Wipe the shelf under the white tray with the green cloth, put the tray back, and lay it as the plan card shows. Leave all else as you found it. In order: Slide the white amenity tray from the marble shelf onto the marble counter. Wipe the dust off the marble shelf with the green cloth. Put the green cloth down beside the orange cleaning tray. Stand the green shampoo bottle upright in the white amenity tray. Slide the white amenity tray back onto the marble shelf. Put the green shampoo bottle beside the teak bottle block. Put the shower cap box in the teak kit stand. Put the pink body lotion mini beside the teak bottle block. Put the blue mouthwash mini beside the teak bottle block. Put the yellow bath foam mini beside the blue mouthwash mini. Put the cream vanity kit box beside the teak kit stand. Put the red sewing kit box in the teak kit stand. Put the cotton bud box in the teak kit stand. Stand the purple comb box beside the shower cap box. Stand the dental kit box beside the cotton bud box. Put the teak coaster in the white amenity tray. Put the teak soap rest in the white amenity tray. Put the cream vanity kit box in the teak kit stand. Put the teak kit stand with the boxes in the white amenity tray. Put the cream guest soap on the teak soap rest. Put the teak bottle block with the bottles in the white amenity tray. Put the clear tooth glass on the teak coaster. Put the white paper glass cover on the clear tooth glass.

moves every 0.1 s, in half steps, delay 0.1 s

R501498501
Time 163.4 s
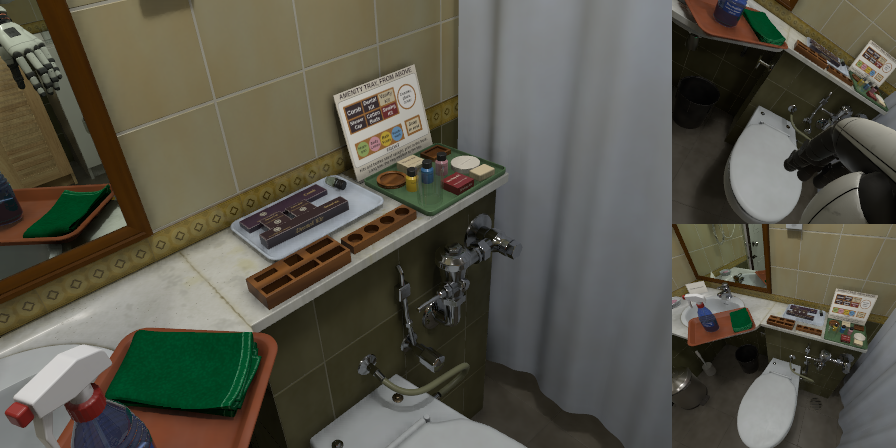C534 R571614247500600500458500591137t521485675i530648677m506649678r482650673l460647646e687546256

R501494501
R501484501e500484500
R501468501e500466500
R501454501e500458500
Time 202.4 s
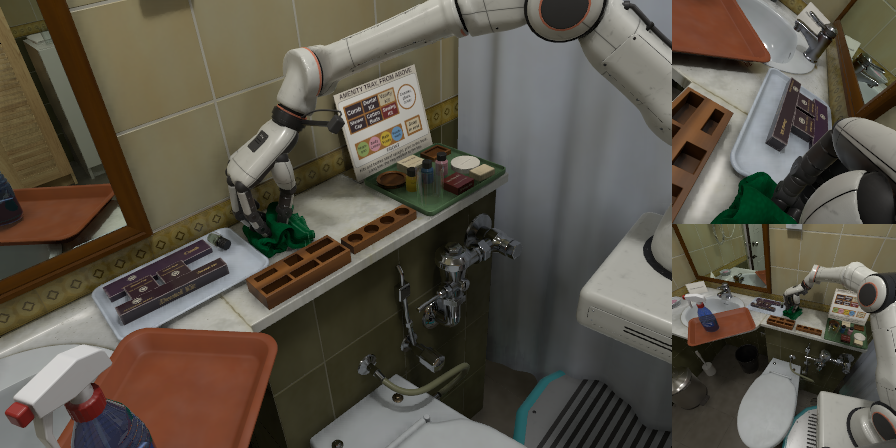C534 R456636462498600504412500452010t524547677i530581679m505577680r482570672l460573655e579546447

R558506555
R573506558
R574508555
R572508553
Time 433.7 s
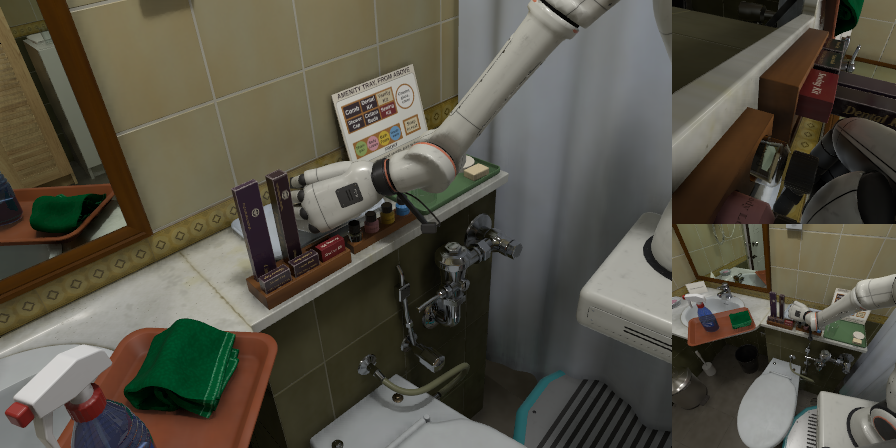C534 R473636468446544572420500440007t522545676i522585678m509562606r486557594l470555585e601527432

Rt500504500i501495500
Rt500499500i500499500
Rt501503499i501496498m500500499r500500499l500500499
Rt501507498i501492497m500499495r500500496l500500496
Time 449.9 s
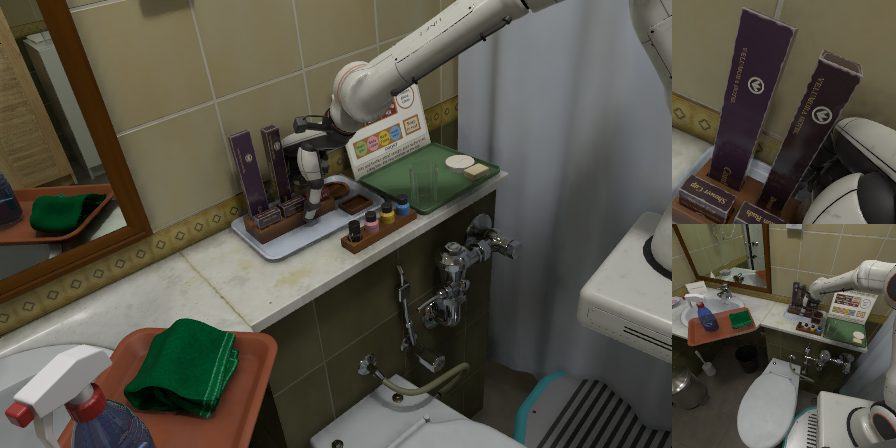C534 R467638478478596484439499580042t521523677i521608678m509563590r486560580l469560572e595532439

Rt500499500i500501500
Rt500499500i500502500
Rt500498500i500502500
R503498500t500494500i500505500m500499502r500499502l500499502
Rt500492500i500508500m500499508r500496505
Rt500495500i500506500m500498510r500498511l500498505
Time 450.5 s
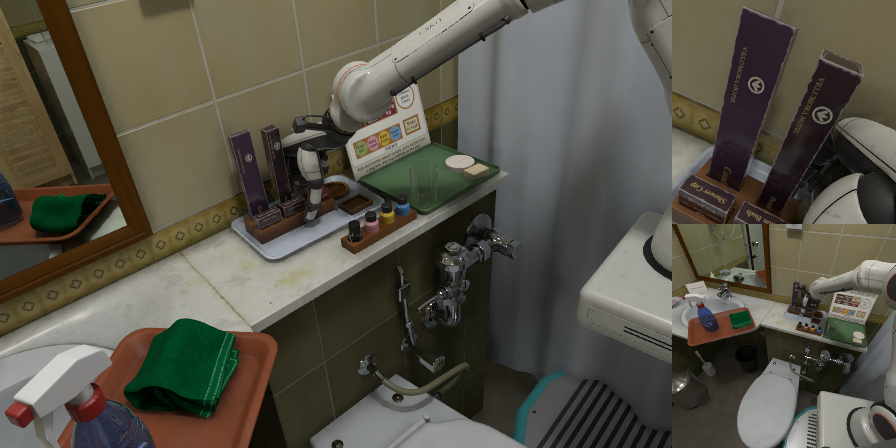C534 R468638478478596484439499579051t521517677i521615678m509562593r486558582l468559574e595532439

Rm500499510r500499510l501497508
R503496500m500500507r500499508
R506484500503502503500m500501505r500500508l500500504
R508472500504504504500t500501500l501500502
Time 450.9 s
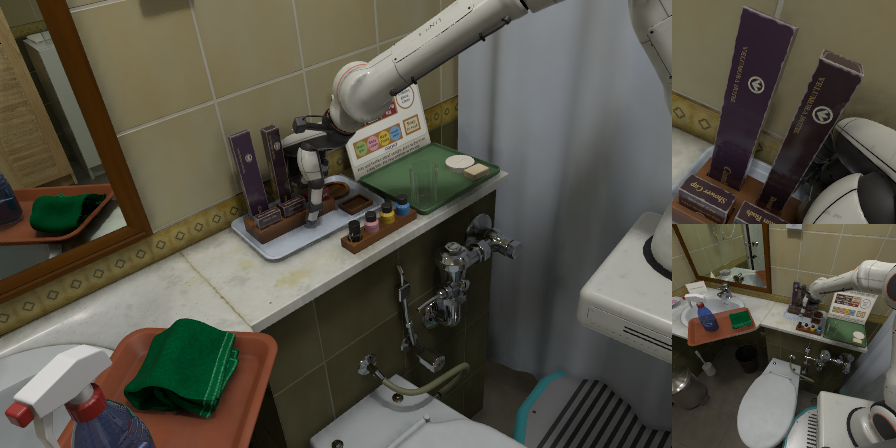C534 R468638478478596484440499580054t521515677i521617678m509561603r486556593l469556581e596531439

R510472496510508508500r500501500l501500502
R509484495514512509500
R506490492515514511500r500500497l500499502
R506490489516514512500
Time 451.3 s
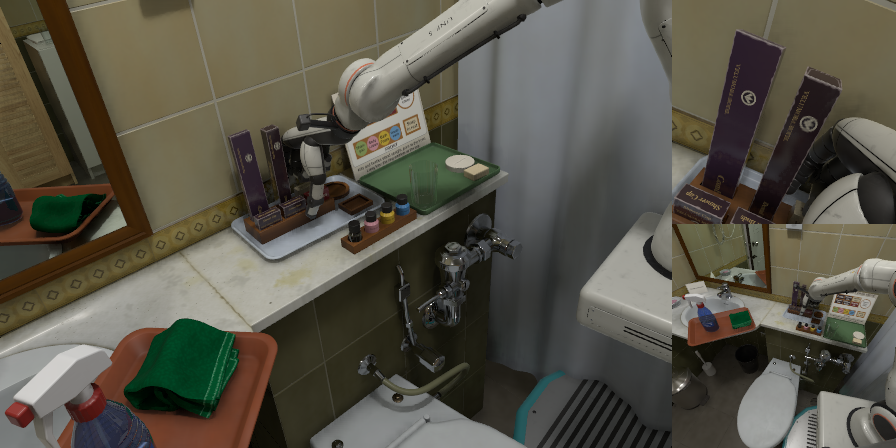C534 R469633478470595495447487584053t521515677i521617678m509562605r486557595l470556584e599529435

R508490488518516514500
R506490489519518515500
R506492489523520517500
R508498488525522518500
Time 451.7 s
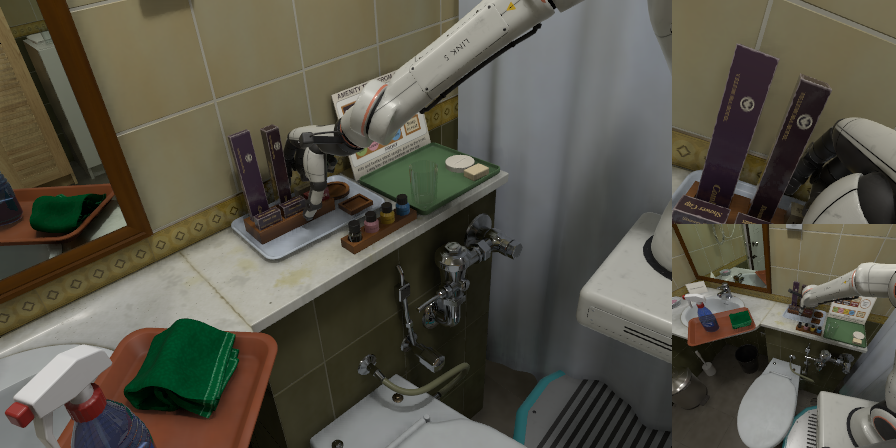C534 R469631477461591511458472587053t521515677i521617678m509562605r486557594l469555585e599528431

R509502486523522517500
R508506488523520517500
R508508488523520517500
R506508489523520517500
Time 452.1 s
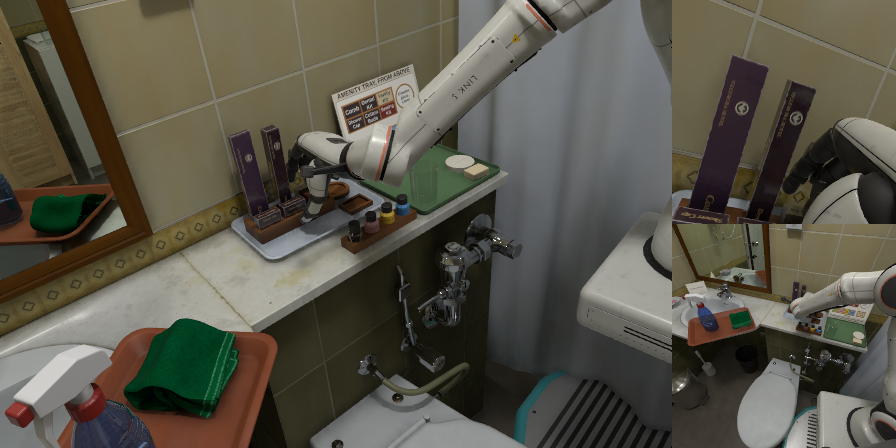C534 R470631475452580535479451585053t521515677i521617678m509562605r486557594l469555585e593532426

R508506490521520514500
R507506493516516512500
R506506495514512509500
hold
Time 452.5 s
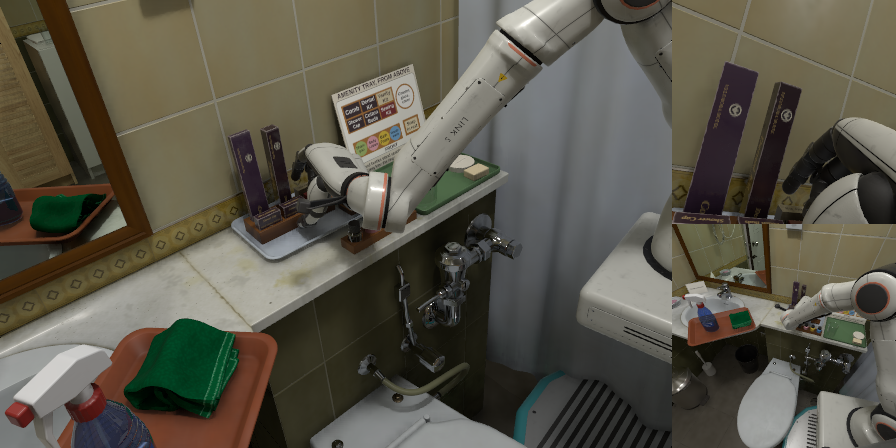C534 R471632474449570550494439579053t521515677i521617678m509562605r486557594l469555585e585537422

R503500500503504500500
R503498503500502500500
hold
hold
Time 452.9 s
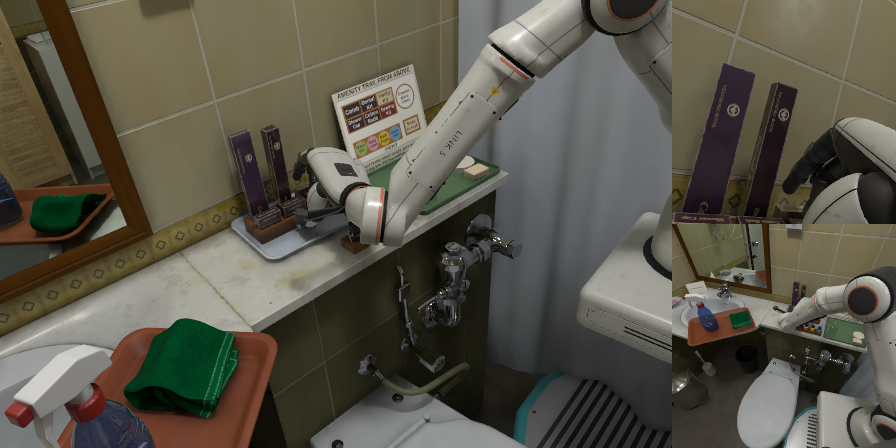C534 R471632474449569552496438578053t521515677i521617678m509562605r486557594l469555585e584538422

R498498510
R492498518
R489500523
R487498522
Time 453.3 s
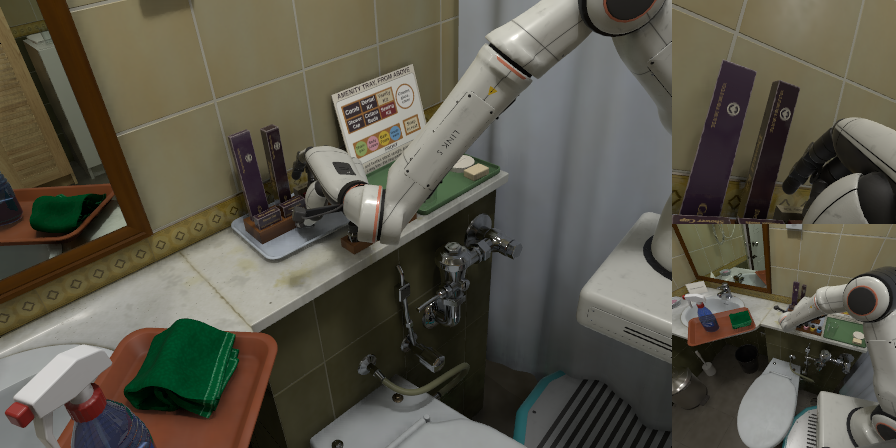C534 R470632477450569552496438579053t521515677i521617678m509562605r486557594l469555585e583539424

R489498521
R490498519
R495496512501500501500t501500500
hold
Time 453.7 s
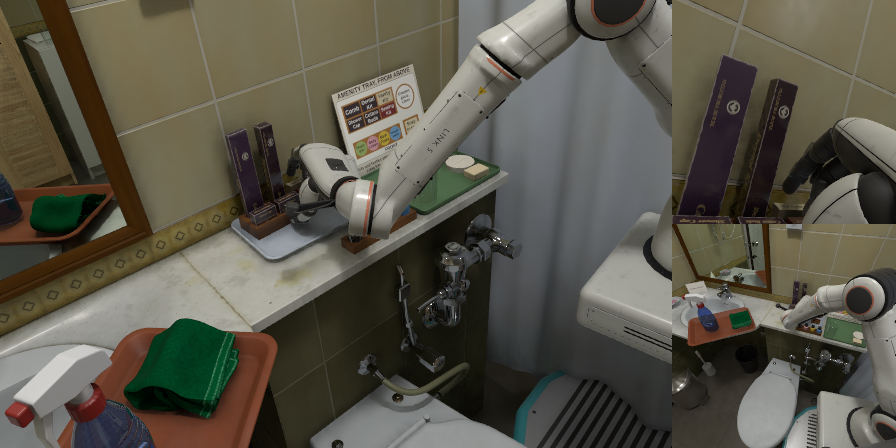C534 R466632481450569552496438578054t521515677i521617678m509562605r486557594l469555585e581540425

hold
hold
hold
Rt500501500
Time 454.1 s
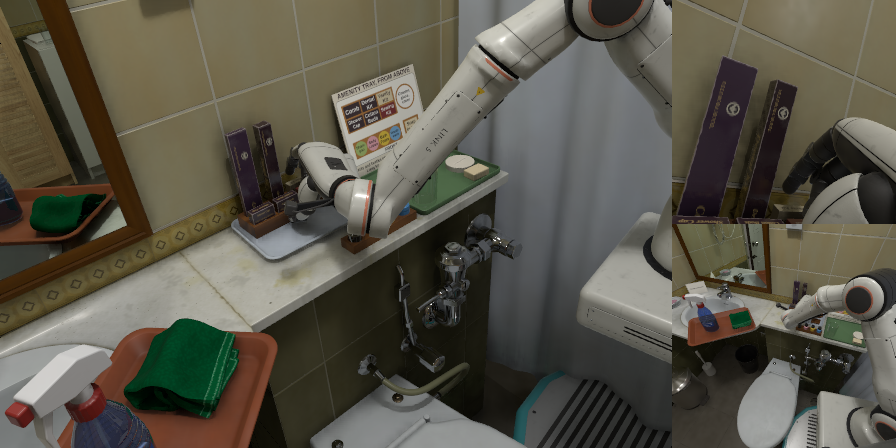C534 R467632481449569552496438578054t521515677i521617678m509562605r486557594l469555585e581540425

hold
hold
hold
hold
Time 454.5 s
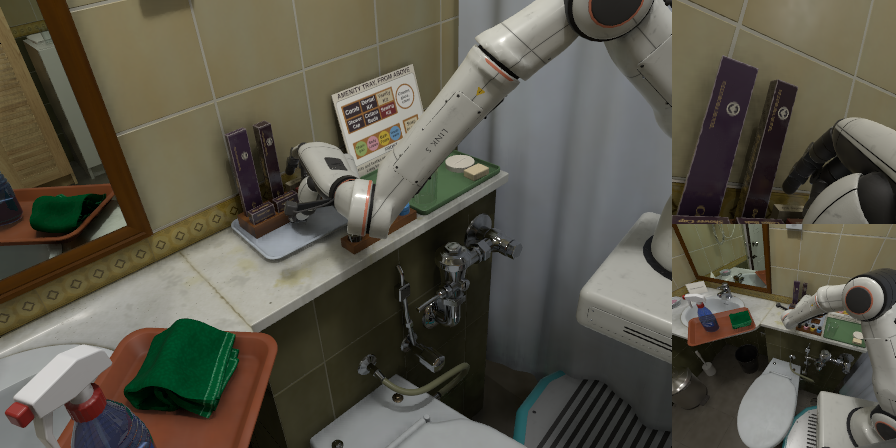C534 R467632481449569552496438578054t521515677i521617678m509562605r486557594l469555585e581540425

hold
hold
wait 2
R506480495t500506500i501494500
R513462494499498499500t500511500i501488500
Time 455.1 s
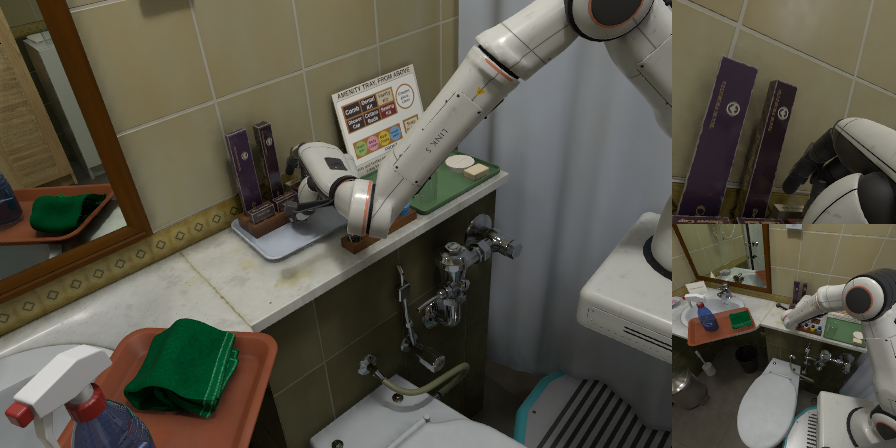C534 R467631481449569552496438578052t522517677i521616678m509562605r486557594l469555585e582540425

R524452506496490490500t500512500i500488500
R533452522495484483500t500502500i500497500l501500500
R545458529494478478500t501511498i501489498m500500497r500500497l501501497
R551466527494474476500t500502500i500498500m500500501r499500500l501500500
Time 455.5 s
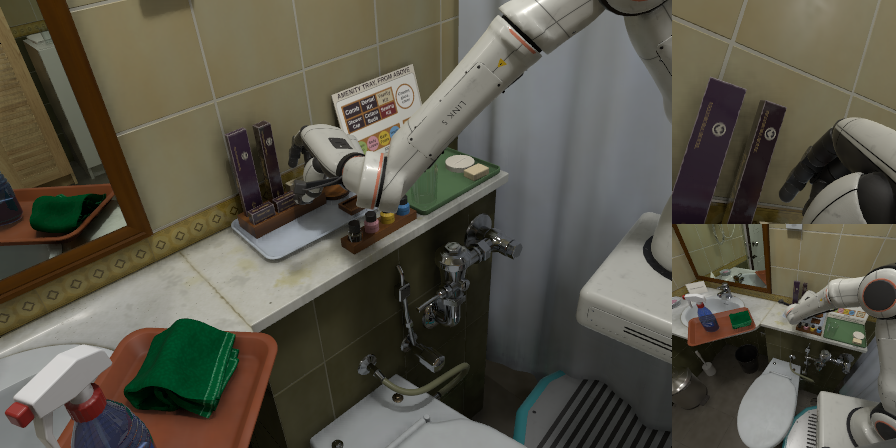C534 R473622484452576544480441579035t522527676i522604677m509562604r486557593l470555584e596530428

R557472524497474473500t500506499i500494499m500499500r500500499l501500500
R558478523499474474500t500514498i501486498m500500497r500501497l500501498
R558482523500472476500t499499501i499502501m500500501r500500501l500500501
R558484520503472476500t499494501r500500502
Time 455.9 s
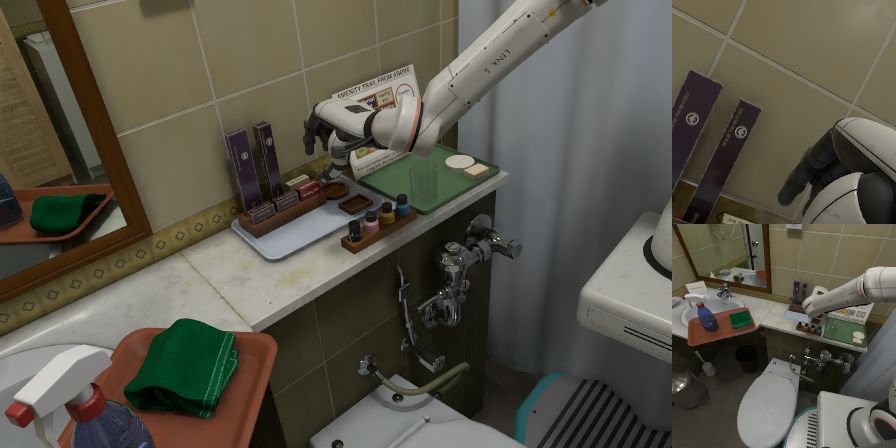C534 R484618488459584536457447573018t522538675i523593676m509561602r486557591l470556582e614522430

R557488519504472478500
R557490519504472478500
R560490519504472478500
R559492517505472479500
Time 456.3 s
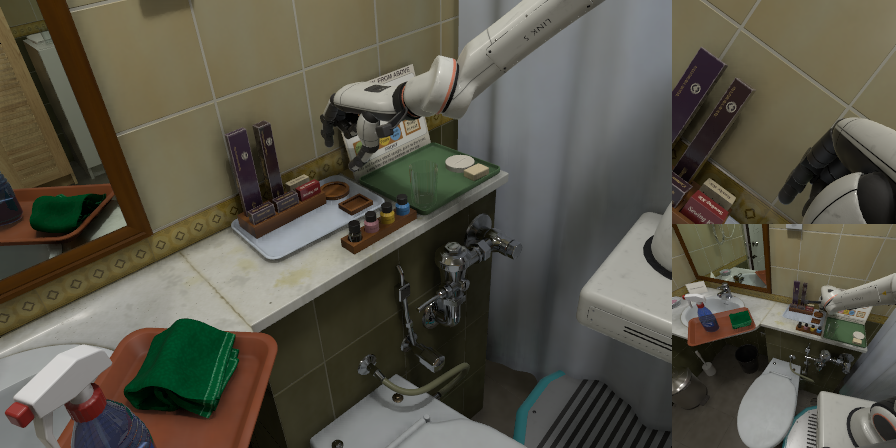C534 R498616492468590531431456557032t521529676i521603678m509562606r486557594l470555585e628519430

R559494517507472481500
R559496514508470479500
R559498514508470479500
R559500514508472482500
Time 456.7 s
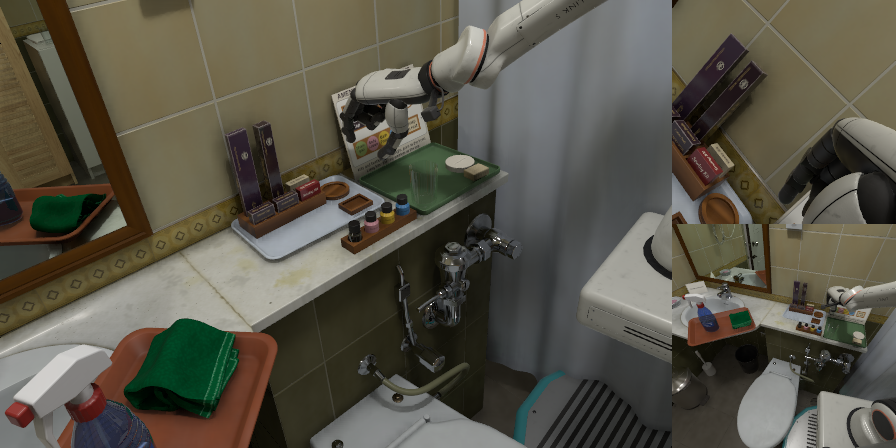C534 R511615496476592531413465536032t521529676i521603678m509562606r486557594l470555585e638518426

R557502516508472482500
R557506516507472481500
R559510514507470481500
R560510513507470481500
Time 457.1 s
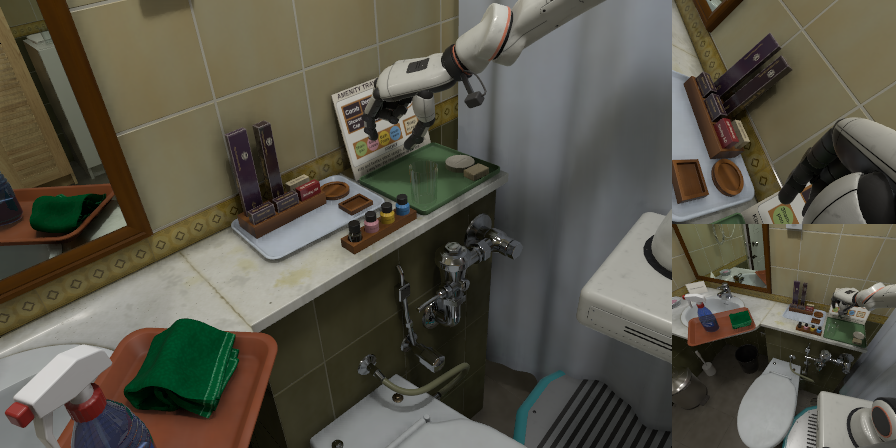C534 R522615498481593532405474516032t521529676i521603678m509562606r486557594l470555585e644518423

R562508515507470483500
R563510513505470482500
R562512512502468482500
R563512510502468482500
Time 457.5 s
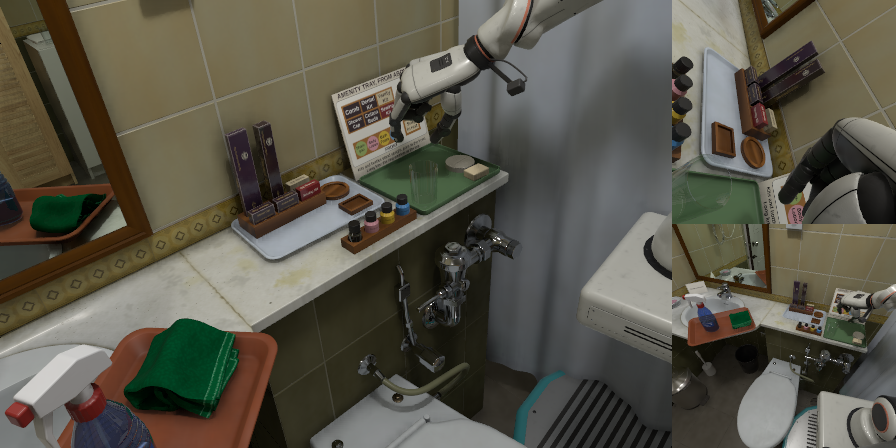C534 R535617501484593534401486491032t521529676i521603678m509562606r486557594l470555585e645518421

R566516511501468483500
R566518511498468483500
R567524509494468484500
R568528506489468485500
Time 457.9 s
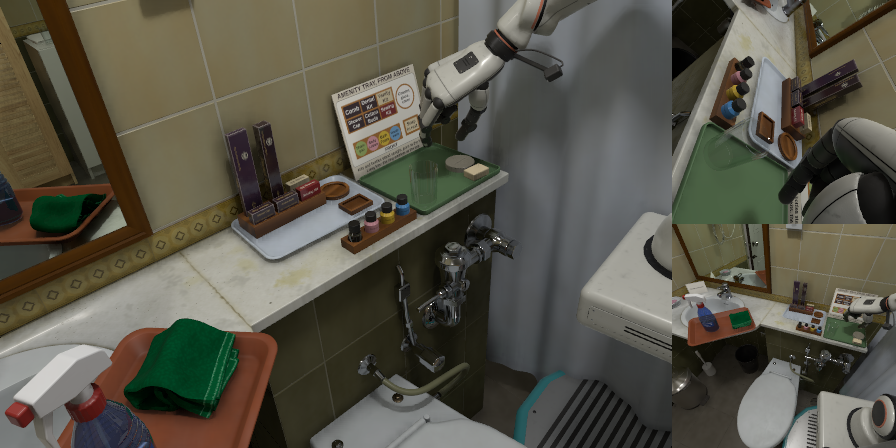C534 R550621503486594532406497466032t521529676i521603678m509562606r486557594l470555585e643518422

R561534502488472487500
R550536498485478489500
R533538498488484492500
R517536498492492494500
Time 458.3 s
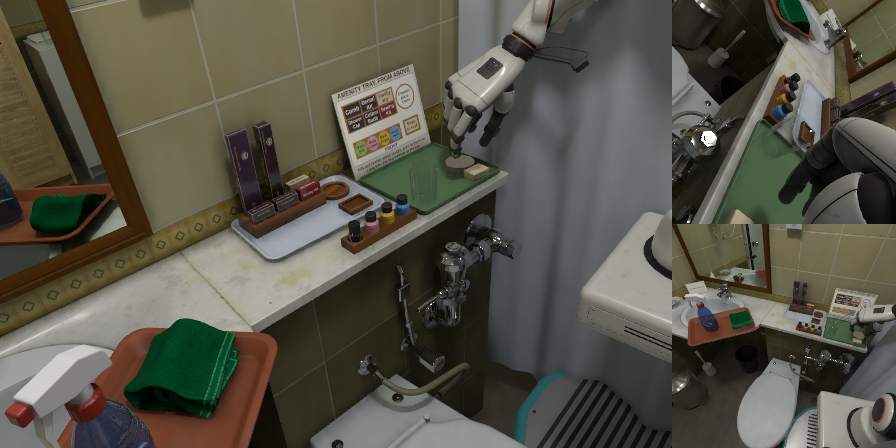C534 R562628502486597521415500447032t521529676i521603678m509562606r486557594l470555585e638518429

R506524497
R501508499497500497500
hold
hold
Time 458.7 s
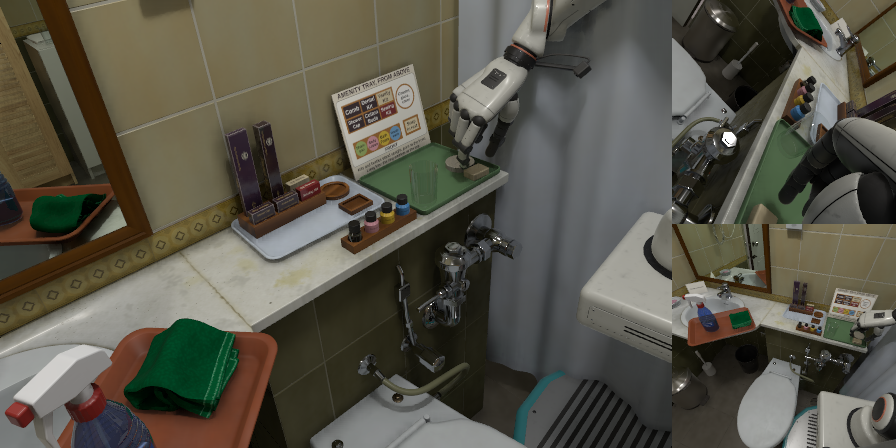C534 R564632502488598518416500445032t521529676i521603678m509562606r486557594l470555585e637518432

hold
hold
hold
R500500500
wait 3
R500514500
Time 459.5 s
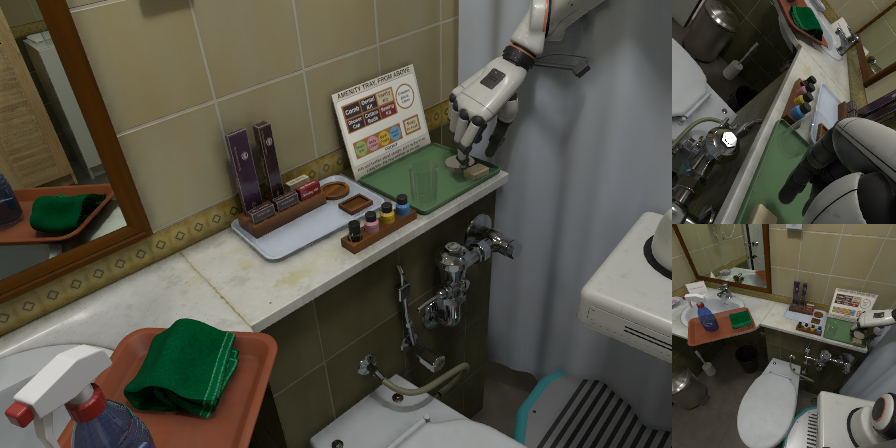C534 R563632502488598518416500446032t521529676i521603678m509562606r486557594l470555585e637518432

R501528501
R501532501
R500524500
R501514499
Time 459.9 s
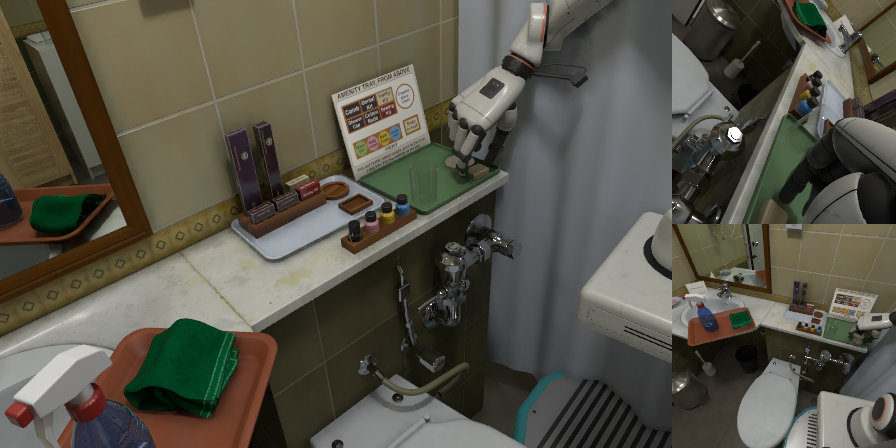C534 R563639502489598518416500446032t521529676i521603678m509562606r486557594l470555585e635519436

hold
hold
hold
Rt500505500i500494499
hold
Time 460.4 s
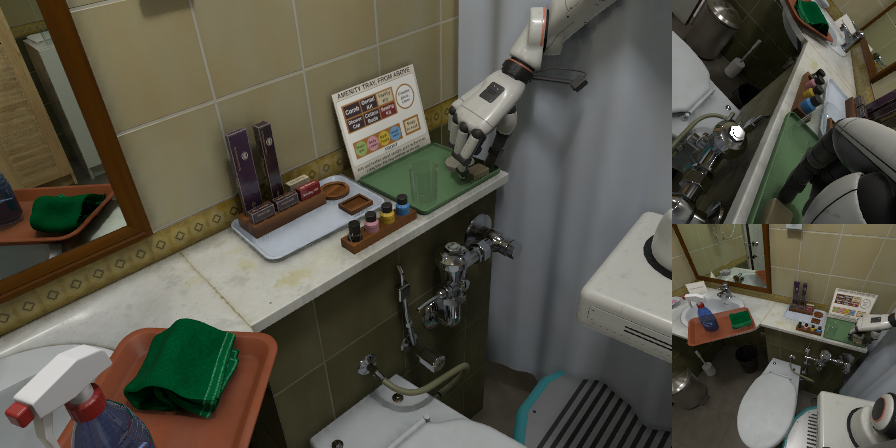C534 R563639502489598518416500446032t521530676i521603678m509562606r486557594l470555585e635519436

Rt500505500i500495500
Rt500504500i500496500
Rt500502500i500498500m500500499r500500499l500500499
Rt501506499i501495499m500500496r500500497l500501497
Rt501510498i501490498m500499495r500500496l501501496
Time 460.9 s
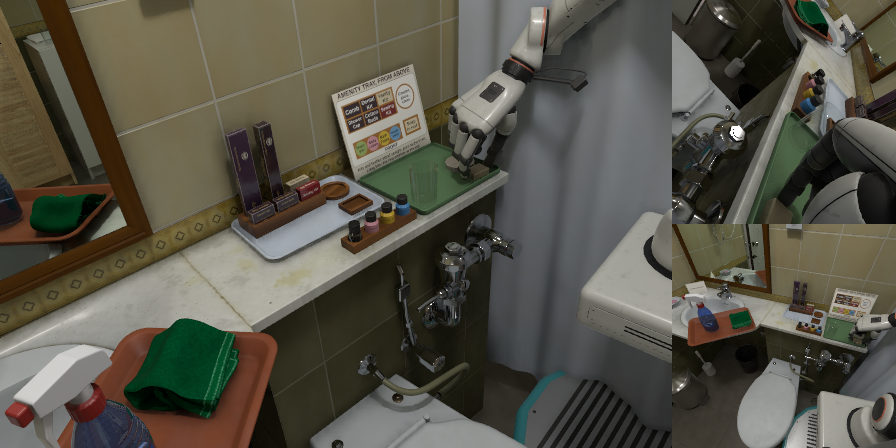C534 R564639502488598518416500446024t521535677i522598678m509561603r486557592l469556583e635519436

Rm500500495r500500496l501501496
Rt501511498i501489498m500500495r500500496l501501496
Rm500500495r500500496l501501497
Rm500500496r500501496l501501497
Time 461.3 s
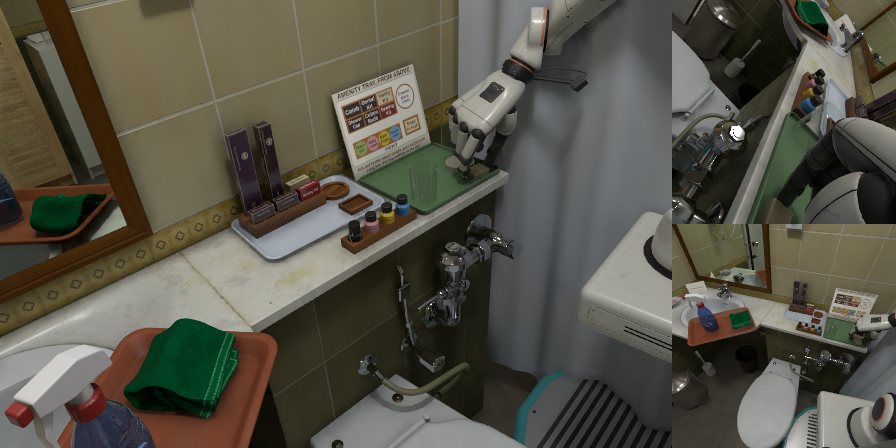C534 R563639502488598518416500446023t521535676i522598678m509561597r486557587l470557578e635519436

Rm500500496r500501496l500501497
Rm500500496r500501496l500501497
R500488500m500501496r499501496l500501497
R500470500
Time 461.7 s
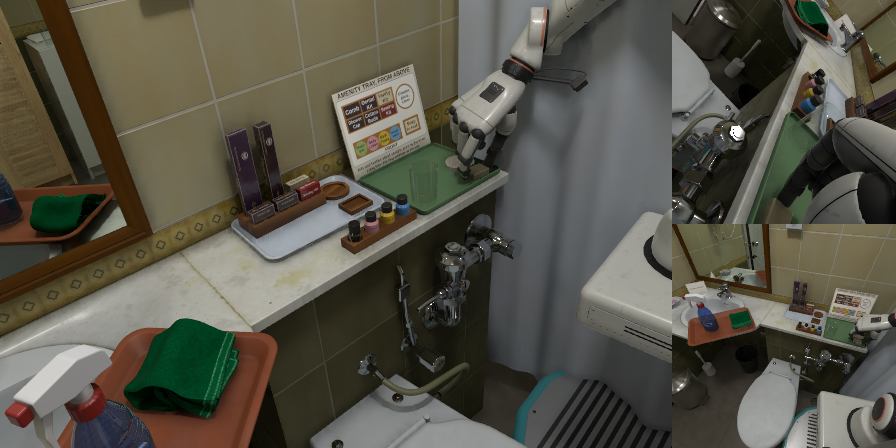C534 R563637502488598518416500446024t521535676i522598678m509562591r486558582l470559574e635519435

R496450498m500502498r499502498l500501498
R486436496
R465430491
R443432484500498500500m500501499r500502499
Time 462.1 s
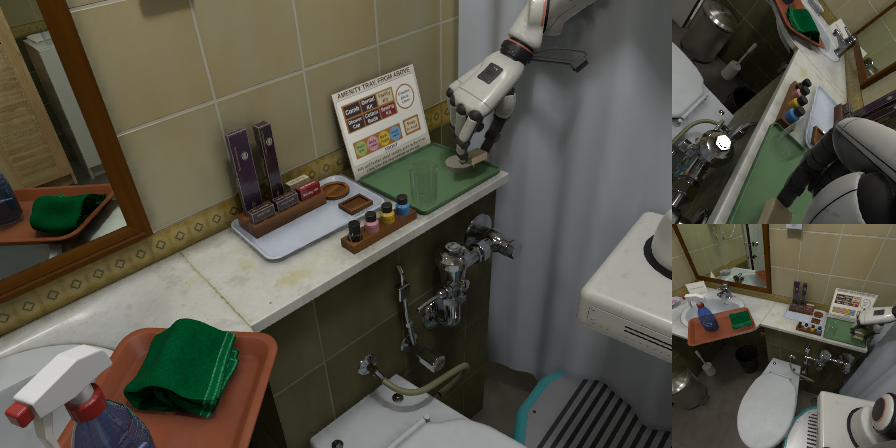C534 R558624500488598518416500446024t521535676i522598678m509564590r486560580l469560573e638518430

R423444477500496500500
R412454474499496501500
R408468472499496501500
R405480472499496501500
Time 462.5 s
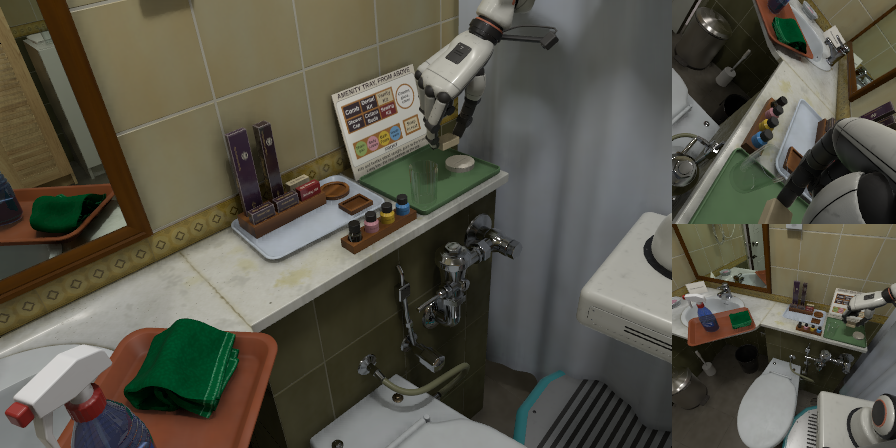C534 R541615495489598518418501443025t521535676i522597678m509564589r486561580l469560572e635518432

R401490473500496503500
R402498472501496504500
R402508472500496506500
R405518472500496506500
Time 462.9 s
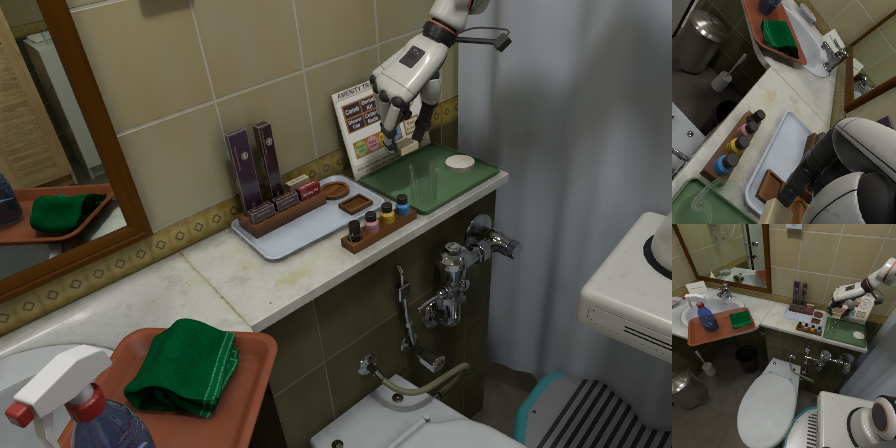C534 R517615488489598517419501441025t521535676i522597678m509564589r486561580l469560572e626520438

R409530474500496503500
R416544476500496503500
R433556482500496506500
R454562488
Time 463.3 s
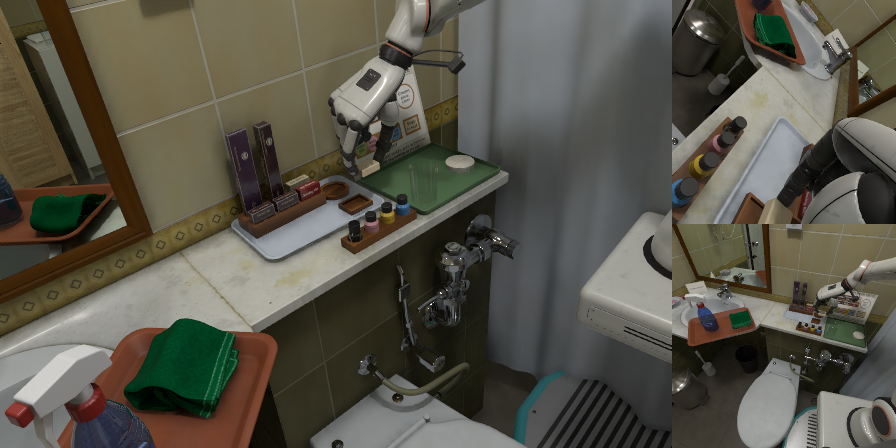C534 R501624483489598516421501439025t521535676i522598678m509564589r486561580l469560572e613524444

R475556493
R490548498
R501532501
R504514502
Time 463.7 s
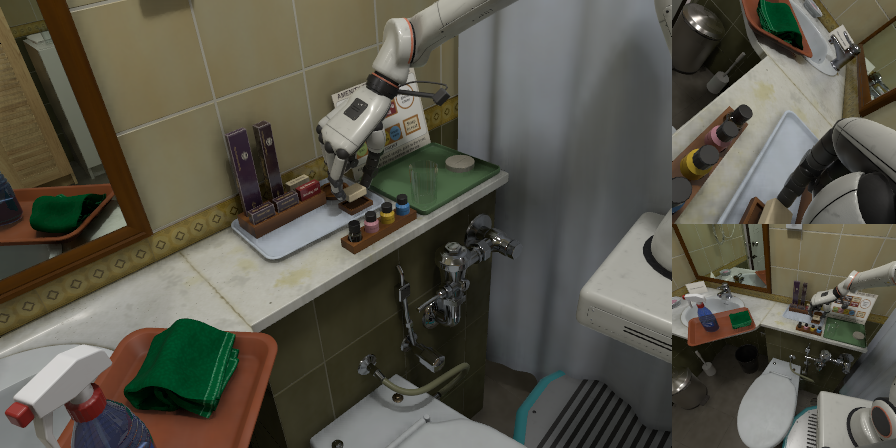C534 R497635482487598516421500438025t521535676i522598678m509564589r486561580l469560572e608527446

hold
hold
hold
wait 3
R506498500
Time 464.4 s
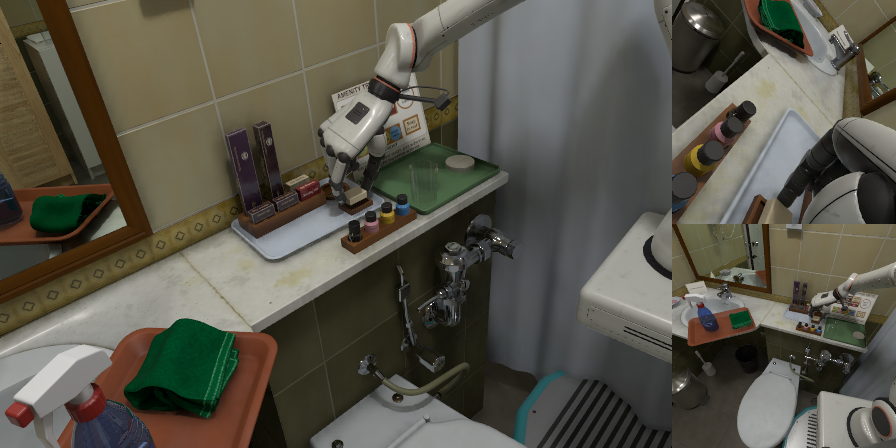C534 R497635482487598517421500438025t521535676i522598678m509564589r486561580l469560572e608527446

hold
R503496500
hold
hold
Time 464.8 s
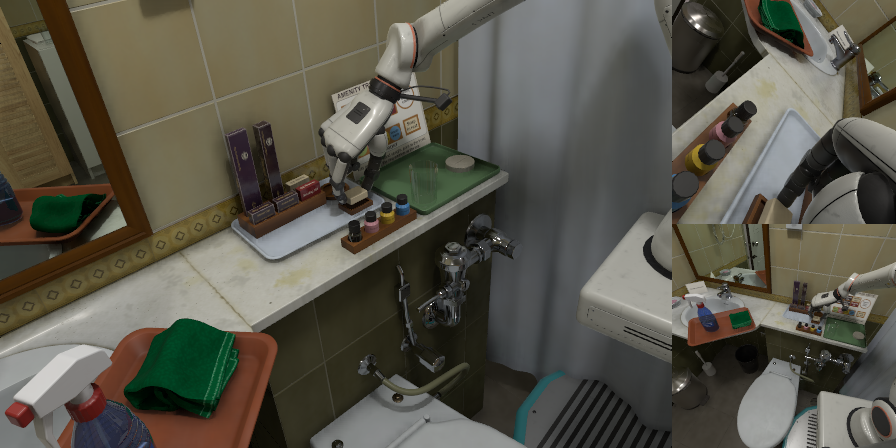C534 R497635482486598517421500438025t521535676i522598678m509564589r486561580l469560572e608527446

R500498500497500497500
R500498500493500493500
R500498500492500491500
R501498501492502494500
